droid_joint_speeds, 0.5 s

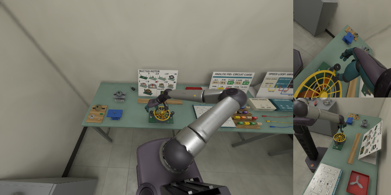R joints 62 73 62 111 139 -36 110, 441 17 149, 1 0 -100, 13 99 0, 54, tips 14 13 124, 24 81 126, 6 81 125, -10 41 63, -22 39 56. Torso joints 839. Base. Head -10 52. Camera 17 139 898, 61 -11 -79, -17 -99 0

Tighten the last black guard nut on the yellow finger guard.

[0.31, -0.14, 0.54, 0.30, -0.25, -0.86, -1.26, 0.45, 0.000, 0.000, 0.000, 0.000, 0.000, 0.000, 0.000, 0.000, 0.000, 0.000, -0.002, 0.003, 0.000, -0.001, 0.005, -0.001, 0.000, 0.000, 0.000, 0.00, 0.00]
